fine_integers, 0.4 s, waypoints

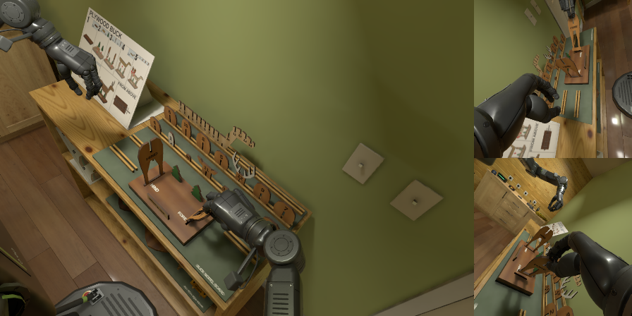R 412 -167 1086, 13 52 -84, -1 85 52, 1, tips 15 39 124, 23 55 125, 6 55 125, -10 42 56, -22 42 51. L 374 311 1154, 0 0 -100, -58 82 0, 14, tips 15 -32 124, 23 -61 126, 7 -62 126, -10 -40 66, -22 -39 60. Base. Camera 145 -382 1703, 54 36 -76, 68 -72 14
41205,-16684,108640,370,28992,8233,86,1466,3918,12417,2331,5481,12534,571,5526,12528,-1047,4244,5594,-2206,4192,5069,37356,31070,115367,9469,-29941,-4,1437,1488,-3194,12432,2348,-6095,12586,658,-6167,12581,-1008,-4019,6594,-2151,-3874,5979,0,0,0

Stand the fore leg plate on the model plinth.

41323,-16689,107702,473,29001,8245,36,1600,4990,12089,2298,4977,12328,547,5000,12282,-1069,4267,5579,-2149,4149,5096,37390,31075,115357,9597,-29901,-2,1440,1487,-3112,12437,2345,-6094,12584,656,-6172,12579,-1018,-4036,6520,-2061,-3826,5823,-18,17,4
